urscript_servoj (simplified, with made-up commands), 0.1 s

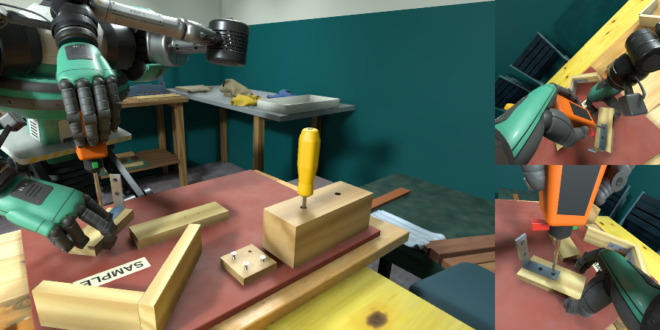R joints 80 89 -96 132 80 -25 19, 395 -181 32, -10 37 -93, 89 45 8, 58, tips 15 10 124, 24 83 126, 7 83 125, -10 40 66, -22 39 59. L joints 100 7 -79 115 58 -94 79, 367 -145 191, -1 1 -100, -90 43 2, 35, tips 16 -24 124, 21 -75 125, 4 -74 126, -12 -74 122, -28 -71 109. Torso joints 194. Base. Camera 862 -392 312, -55 76 -33, 81 59 0
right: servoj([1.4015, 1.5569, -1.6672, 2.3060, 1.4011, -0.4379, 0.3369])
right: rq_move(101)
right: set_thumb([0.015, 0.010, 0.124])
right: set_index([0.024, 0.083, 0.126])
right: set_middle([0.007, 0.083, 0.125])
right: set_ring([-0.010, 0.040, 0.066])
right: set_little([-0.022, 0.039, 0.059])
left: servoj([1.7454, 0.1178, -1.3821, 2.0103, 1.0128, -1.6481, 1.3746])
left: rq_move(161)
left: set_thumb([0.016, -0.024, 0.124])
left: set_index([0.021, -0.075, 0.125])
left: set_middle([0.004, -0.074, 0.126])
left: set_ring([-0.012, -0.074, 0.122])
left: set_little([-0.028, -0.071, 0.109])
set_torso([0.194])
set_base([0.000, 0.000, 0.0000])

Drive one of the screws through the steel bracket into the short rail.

right: set_middle([0.006, 0.084, 0.125])
right: set_little([-0.021, 0.039, 0.059])
left: servoj([1.7465, 0.1140, -1.3808, 2.0160, 1.0141, -1.6549, 1.3816])
left: rq_move(201)
left: set_thumb([0.017, -0.066, 0.105])
left: set_index([0.020, -0.054, 0.120])
left: set_middle([0.005, -0.056, 0.119])
left: set_ring([-0.012, -0.066, 0.120])
set_base([0.000, 0.000, 0.0003])
